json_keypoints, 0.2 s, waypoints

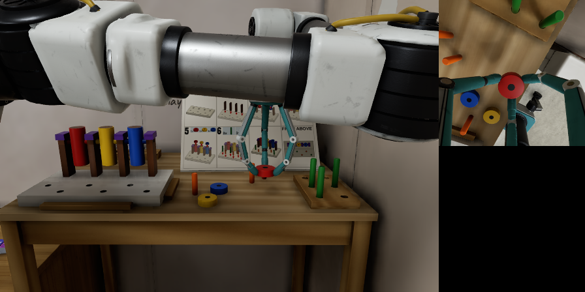R 323 -485 81, -1 0 -100, -100 0 1, 37, tips 0 -26 198, 20 13 199, -22 13 198. Camera -298 -439 287, 97 9 -24, 9 -100 -1
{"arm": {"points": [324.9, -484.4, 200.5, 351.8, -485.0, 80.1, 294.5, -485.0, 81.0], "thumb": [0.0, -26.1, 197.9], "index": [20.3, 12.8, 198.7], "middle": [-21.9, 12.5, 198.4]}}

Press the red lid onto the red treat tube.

{"arm": {"points": [333.3, -441.8, 229.1, 351.3, -441.5, 108.6, 309.0, -441.5, 109.7], "thumb": [0.0, -7.3, 192.2], "index": [-4.5, -2.2, 188.4], "middle": [3.4, -2.0, 189.0]}}
